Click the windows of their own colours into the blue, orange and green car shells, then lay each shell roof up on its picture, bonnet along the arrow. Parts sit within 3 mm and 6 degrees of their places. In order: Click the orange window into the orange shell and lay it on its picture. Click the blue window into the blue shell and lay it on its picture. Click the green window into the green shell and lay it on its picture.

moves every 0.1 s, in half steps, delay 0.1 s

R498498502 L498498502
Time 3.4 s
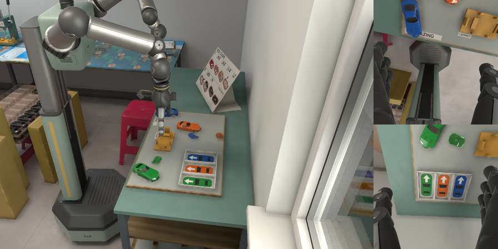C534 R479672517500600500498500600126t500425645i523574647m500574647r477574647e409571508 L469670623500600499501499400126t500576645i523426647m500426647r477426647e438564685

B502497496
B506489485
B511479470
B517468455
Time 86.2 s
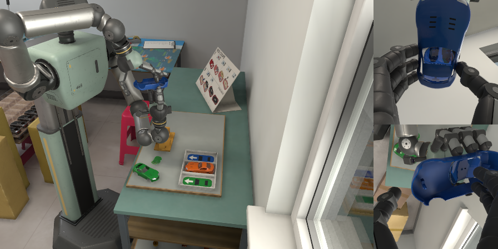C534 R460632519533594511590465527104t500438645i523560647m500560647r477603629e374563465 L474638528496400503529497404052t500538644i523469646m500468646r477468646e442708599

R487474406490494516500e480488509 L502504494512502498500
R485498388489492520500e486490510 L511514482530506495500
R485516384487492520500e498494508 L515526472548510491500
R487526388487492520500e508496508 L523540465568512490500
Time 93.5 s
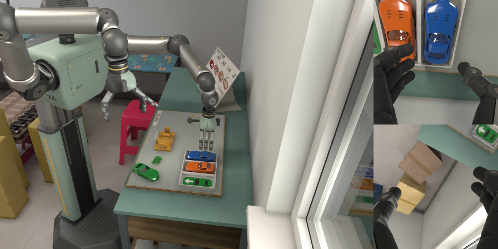C534 R453633469505600496591497541104t500438645i523560647m500560647r477603629e372560469 L528716542499600497511503599063t500542644i523461646m500461646r477461646e493622604

hold
hold
R498504506t500505500i500497500m500497500 L496498504500504500500t500503500i500496500m500496500r500496500
R500512512500498500500t500506500i500495500m500493500 L494498510500510500500t500506500i500493500m500492500r500492500
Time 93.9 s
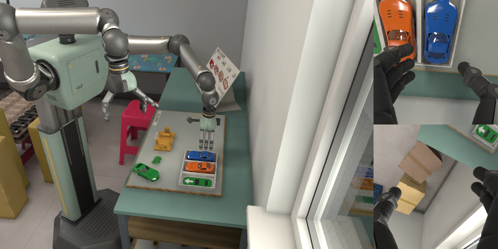C534 R453633469505600496591497541104t500438645i523560647m500560647r477603629e372560469 L529716542499600497511503599063t500542644i523461646m500461646r477461646e493622604

R503532526500492500500i500495500m500495500 L489496520500526500500t500509500i500490500m500490500r500490500
R509552542500488500500i500495500m500495500 L483494534500546500500t500509500i500491500m500491500r500491500
R512576560500484500500i500495500m500495500e534520485 L475494545498564500500
R516590570500482500500t500502500i500495500e546524487 L470494553498576502500
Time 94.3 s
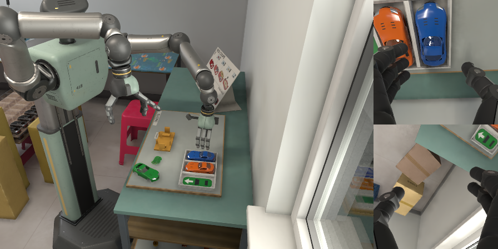C534 R454641474504600497589498546093t500444645i523555647m500554647r477603629e375562467 L526715546499600498532503595080t500549644i523452646m500452646r477452647e493620609

R518596577500480500500t500503500i500497500e556530490 L468492559500582502500
R518600577500478498500t500504500e564534496 L468492559500586502500
R516600576500478498500t500501500i500498500m500498500e570536504 L468492559500586500500
R516596572502480500500t500503500i500496500m500496500r500497502e574538512 L468492557500584500500
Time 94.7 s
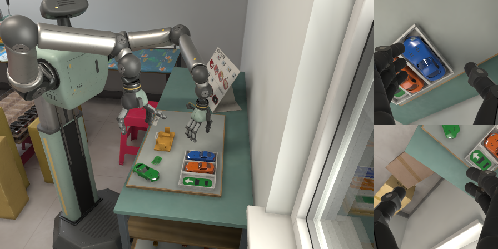C534 R458662490505600497581498559087t500446645i523551646m500550647r477603629e386568465 L520714558497600498581504559086t500552644i523449646m500449646r477449647e493614621

R516600574502480500500t500502500i500499500m500500501r500499500e579542520 L466492559500586502500
R516598574500480498500i500501500m500501500r500501499e581544526 L466492557500586502500
R516598574500478498500e581550532 L466492557500586502500
R516598574502478498500e581556540 L466490557500586502500e491498550
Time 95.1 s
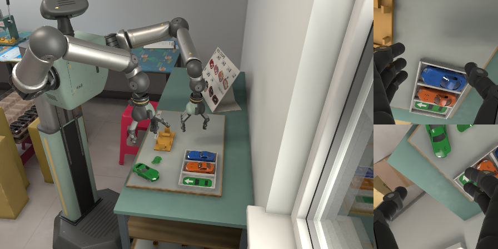C534 R462684506505600498571498570084t500448645i523549646m500549647r477601630e403577470 L513713571497600500600503498086t500553644i523449646m500449646r477449647e491609633

R516598572502480498500e577560544 L468492557500584500500
R516598572500480498500e575564552 L468492557500584500500
R514598568500482498500e569570554 L466492553500584502500
R514596564500486500500e563574554 L467492551502582502500
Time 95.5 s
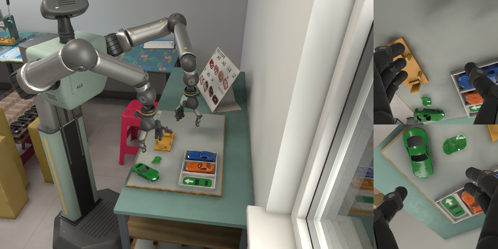C534 R467707523505600499559498581084t500448645i523550646m500550647r477603629e420589480 L507712584498600502578503438086t500553644i523449646m500449646r477449647e488607645

R510584554500488500500e551568549 L473492545502570500500
R507566540502492498500e533552537 L479492535500552500500
R503540524 L483494522500534500500
R500518510500498498500 L490496510502516500500
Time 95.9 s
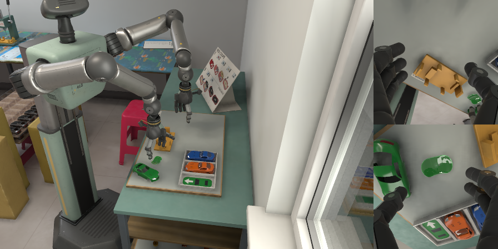C534 R470726536505600500551498586084t500448645i523550646m500550647r477603629e431603491 L501710594499600503536504407086t500553644i523449646m500449646r477449647e484606654

R498506502 L496498502502506500500
hold
hold
hold
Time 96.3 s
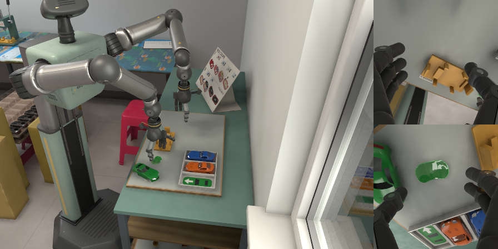C534 R470728537506600500551497586084t500448645i523550646m500550647r477603629e433605493 L500710595499600504528504404086t500553644i523449646m500449646r477449647e483605655

hold
hold
L496496498
R496498496 L496496496
hold
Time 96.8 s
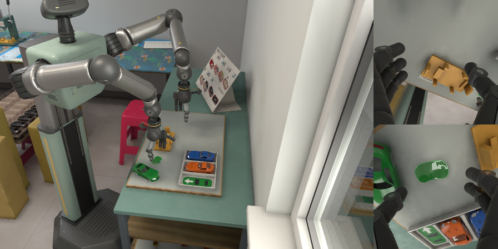C534 R470728537506600500551497586084t500448645i523550646m500550647r477603629e433605492 L500710595499600504529504404086t500553644i523449646m500449646r477449647e483605655

hold
hold
R496506498t500502500i500498500m500498500
R494516498t500505500i500495500m500495500
R494526498i500495500m500495500e506532490
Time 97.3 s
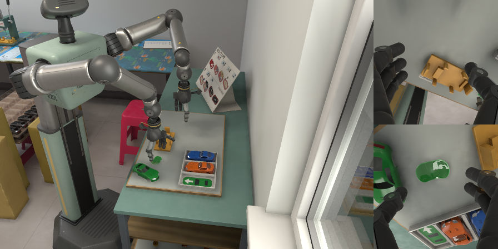C534 R470729537506600500551497586084t500448645i523549646m500549647r477603629e433606492 L500710595499600504529504404086t500553644i523449646m500449646r477449647e484605655

R494534496t500504500i500495500m500495500e508546488
R494536496i500495500m500495500e508542494
R494532498t500502500i500495500m500495500
R496520500t500503500i500495500m500495500
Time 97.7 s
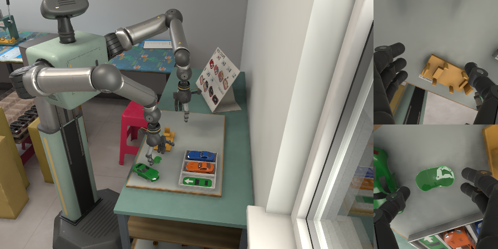C534 R469736536505600500551497586073t500452645i523544646m500544647r477603629e434613490 L500710595499600504529504404086t500553644i523449646m500449646r477449647e484605655

R498512500t500503500i500495500m500495500
Rt500504500i500495500m500495500
Rt500505500i500495500m500495500
Rt500505500i500495500m500495500
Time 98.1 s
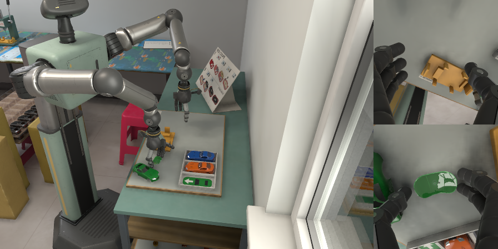C534 R469739536506600500551497586065t500455645i523538646m500538647r477603629e435616491 L500710595499600504529504404086t500553644i523449646m500449646r477449647e484605655

Rt500505500i500495500m500495500
Rt500505500i500495500m500495500
Rt500499500i500495500m500501500
Rt500499500i500495500
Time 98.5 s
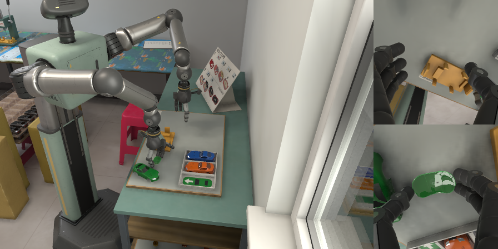C534 R469739536506600500551497586057t500459645i523532647m500534647r477603629e435616491 L500710595499600504529504404086t500553644i523449646m500449646r477449647e484605655

R496496500t500503500i500499500m500498500r500499501
Rt500506499i500499499m500496499r500496504
R498498498r500494505
Rr500494505
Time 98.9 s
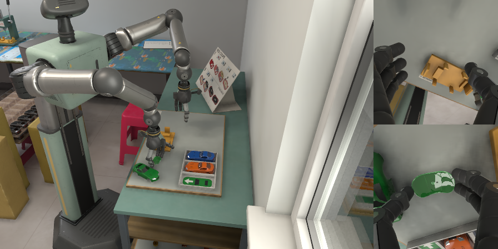C534 R469739536506600500551497586058t500459645i523531647m500534647r477602630e435616490 L500710595499600504529504404086t500553644i523449646m500449646r477449647e484605655

Rt500504500i500497500r500495504
Rm500496500r500495504
R496492498
R496482496500502500500
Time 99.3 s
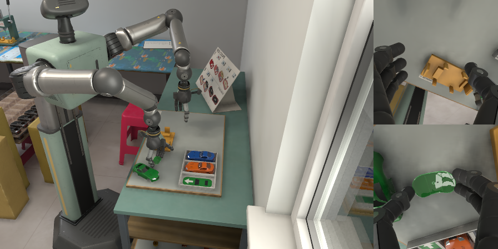C534 R469739536506600500551497586057t500460645i523531646m500534646r477595635e435616490 L500710595499600504529504404086t500553644i523449646m500449646r477449647e484605655

R496460492
R494434486500502500500
R491408480502506500500e471434471
R491388472502510498500e461420469
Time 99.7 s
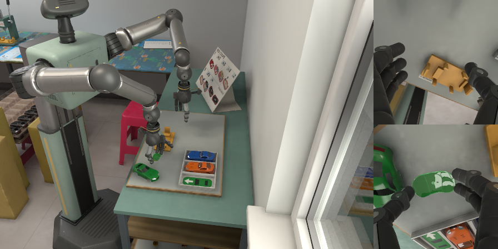C534 R469731534506600500552497586057t500460645i523531647m500534647r477593637e432610487 L500710595499600504529504404086t500553644i523449646m500449646r477449647e484605655

R489384468502514498500 L494498494500502500500
R489380464502518500500 L488500486500504500500
R487382460502522500500e443434462 L475502463500512500500
R487380456502526498500e437434466 L462504439500520500500
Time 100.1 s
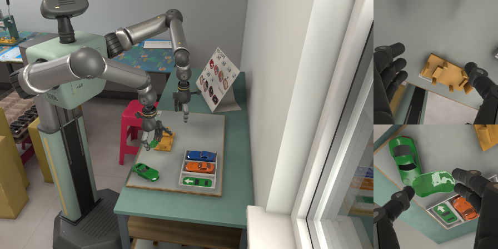C534 R467706528507600501560495580057t500460645i523531647m500534647r477593637e422593478 L499710594499600504527504404086t500553644i523449646m500449646r477449647e484605654

R487386456502528498500e435440470 L448508417500528500500
R487384456502530498500 L437510400500534500500
R485384456502530498500 L433510392498536500500
R485382456502530498500 L433510392498538500500
